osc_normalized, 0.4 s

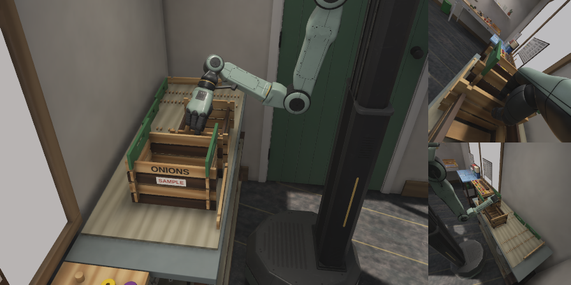R 495 138 166, 14 17 -97, 18 96 20, 6, tips 19 39 149, 21 74 150, 8 53 80, -13 46 74. Base. Camera 294 1272 948, 10 -81 -58, -99 -12 -1

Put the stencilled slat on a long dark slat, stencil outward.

[0.000, 0.000, 0.014, 0.000, 0.000, 0.000, 0.90, 0.000, 0.000, 0.000, 0.000, 0.000, 0.000, -0.006, -0.002, 0.050, 0.000, 0.006, 0.021, 0.000, 0.000, 0.000]
